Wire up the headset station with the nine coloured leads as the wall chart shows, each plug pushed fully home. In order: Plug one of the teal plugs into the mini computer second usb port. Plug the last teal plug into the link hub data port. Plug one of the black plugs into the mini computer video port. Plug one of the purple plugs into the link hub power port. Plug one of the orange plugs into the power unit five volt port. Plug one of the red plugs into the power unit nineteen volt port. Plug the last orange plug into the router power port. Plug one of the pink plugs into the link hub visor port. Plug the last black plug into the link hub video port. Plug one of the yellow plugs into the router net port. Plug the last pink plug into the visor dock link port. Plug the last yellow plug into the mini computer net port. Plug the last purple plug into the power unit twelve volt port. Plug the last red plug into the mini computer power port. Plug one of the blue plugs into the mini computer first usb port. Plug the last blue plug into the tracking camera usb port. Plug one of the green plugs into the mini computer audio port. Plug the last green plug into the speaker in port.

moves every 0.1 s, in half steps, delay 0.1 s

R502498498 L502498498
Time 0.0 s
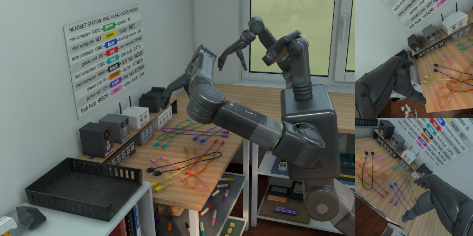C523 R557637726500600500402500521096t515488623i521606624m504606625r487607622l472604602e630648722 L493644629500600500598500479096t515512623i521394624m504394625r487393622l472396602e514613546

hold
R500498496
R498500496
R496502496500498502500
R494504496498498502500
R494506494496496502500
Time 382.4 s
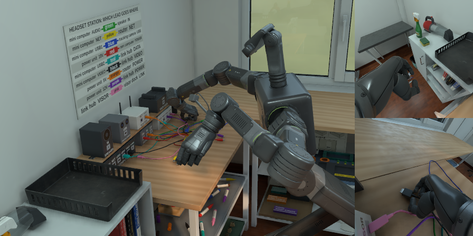C523 R503729792492595531597500526010t517529606i517565608m506544575r490540566l478539560e550651755 L495662547466591523557500582006t517469607i518438608m506457574r490460566l478461560e565638491

Rt500494500
R500498498504500500500t500497499
R500500496508500503500t500499499
R498500494508500503500
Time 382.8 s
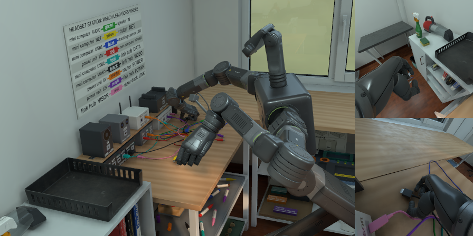C523 R503729792491594533597500526019t517522607i517568608m506544575r490540566l478539560e550651755 L495662547466591523557500582006t517469607i518438608m506457574r490460566l478461560e565638491

Rt500501500
R500498498t500502500
Rt500502500
Rt500502500
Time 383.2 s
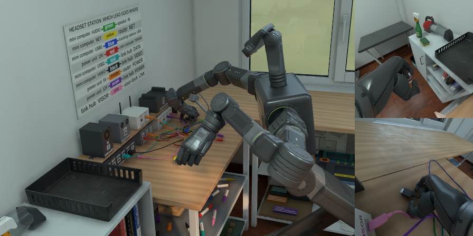C523 R503729792490593535597500526018t517523606i517568608m506544575r490540566l478539560e550651755 L495662547466591523557500582006t517469607i518438608m506457574r490460566l478461560e565638491

hold
Rt500501500
Rt500502500i500497500
R498494498500504500500t500504500i501495500
R494492498500506500500t500504500i501495500
R494492498t500504500i500496500
R498496498500502500500
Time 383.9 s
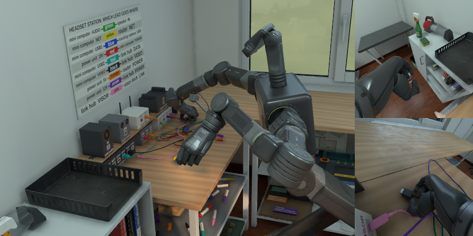C523 R502729792491593535597500524010t517529606i518564608m506544575r490540566l478539560e549651754 L495662547466591523557500582006t517469607i518438608m506457574r490460566l478461560e565638491

Rt500502500i500498500
hold
Rt501502499i501495498m500500498r500500499l501500499
Rt501500500i500500499m500500499r501500500l501500500
Ri500501500
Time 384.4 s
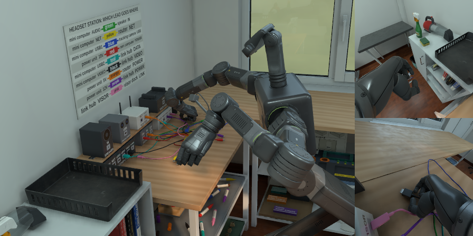C523 R502729791491593535597500523004t517533606i518560607m506544574r490540565l479539559e549651754 L495662547466591523557500582006t517469607i518438608m506457574r490460566l478461560e565638491

Rt500500501m500500501r500500501
hold
hold
hold
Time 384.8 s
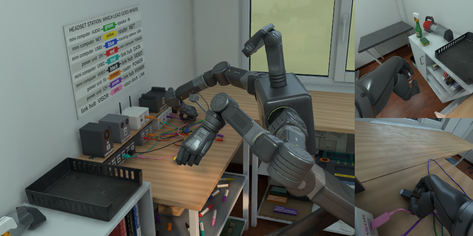C523 R502729791491593535597500523005t518533607i518562608m506544574r490540566l479539560e549651754 L495662547466591523557500582006t517469607i518438608m506457574r490460566l478461560e565638491

Rt500505500i501495500
hold
Ri500495500
Rt501505497i501494496m500500499r500500499l500500499
